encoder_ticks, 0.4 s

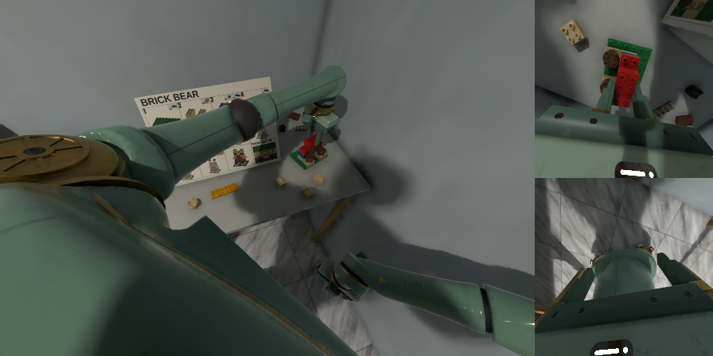R joints 76 13 -129 97 -143 63 -93, 321 -70 635, 0 0 -100, 0 -100 0, 110. L joints 75 18 -51 47 91 -116 -137, 642 241 853, 0 0 -100, 26 96 0, 30. Torso joints 289. Base. Head 40 54. Camera 142 47 1314, 44 37 -81, 64 -77 0
2909,2200,583,3157,425,2764,994,110,2899,2250,1467,2580,3080,730,486,30,289,0,0,2048,2504,2668

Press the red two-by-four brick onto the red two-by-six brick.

2909,2200,583,3156,425,2764,994,110,2889,2254,1469,2587,3074,743,486,0,289,0,0,2048,2503,2668
